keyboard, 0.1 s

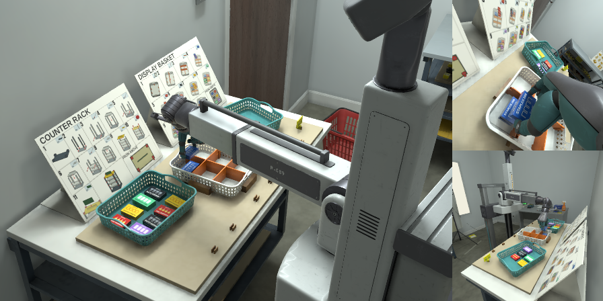R -113 1025 1506, -4 100 -8, 48 9 87, 30, tips 15 11 122, 15 81 123, 7 32 70, -8 29 64, -17 31 56. Base. Camera 1139, 1 56 83, 100 -1 0

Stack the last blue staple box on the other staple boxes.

> f3 x15
